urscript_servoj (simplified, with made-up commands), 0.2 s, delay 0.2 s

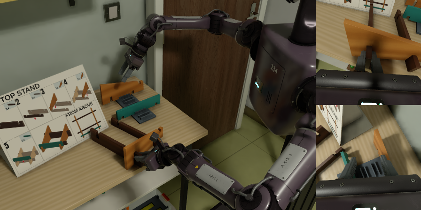R joints 34 78 -30 90 -60 -8 -97, 573 -471 173, 56 8 -82, 15 -99 0, 56. L joints 57 32 -97 97 1 -28 -110, 536 -69 50, 61 -59 -53, -69 -72 1, 12. Torso joints 739. Base. Camera 587 757 904, -12 -80 -59, -99 14 0
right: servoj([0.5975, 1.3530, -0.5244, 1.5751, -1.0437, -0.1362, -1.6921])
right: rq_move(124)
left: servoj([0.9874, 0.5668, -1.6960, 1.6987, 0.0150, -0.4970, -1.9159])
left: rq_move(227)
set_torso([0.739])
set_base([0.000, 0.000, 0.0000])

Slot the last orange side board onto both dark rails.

right: servoj([0.7699, 1.2143, -0.6224, 1.1734, -1.1709, -0.0056, -2.1915])
right: rq_move(125)
left: servoj([0.9846, 0.5671, -1.6969, 1.6950, 0.0215, -0.4893, -1.9161])
left: rq_move(255)
